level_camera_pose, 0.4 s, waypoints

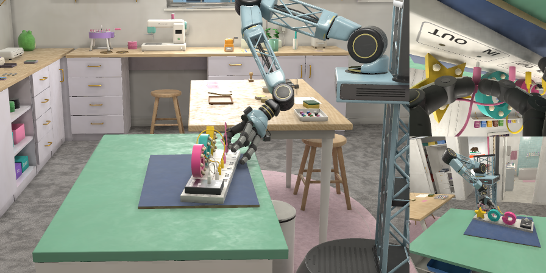R 81 573 2096, -75 59 -31, 42 5 -91, 4, tips 0 -16 159, 30 93 177, 0 11 161, -30 93 177. Camera 1445, 0 25 97, 100 1 0
R520643774425559469542505409004t500500500i500500500m500500500r500500500

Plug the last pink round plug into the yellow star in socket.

R520646774425559469543506410000t500511494m500482488
